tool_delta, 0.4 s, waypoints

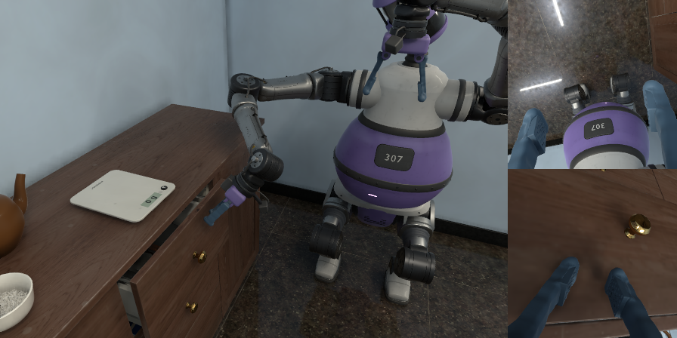R -109 585 715, -67 74 -4, -19 -23 -95, 30. L 313 243 729, 0 100 0, -93 0 37, 100. Camera 753, 0 52 85, 100 0 0

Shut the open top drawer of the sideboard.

R465492526501495499501 L500500500
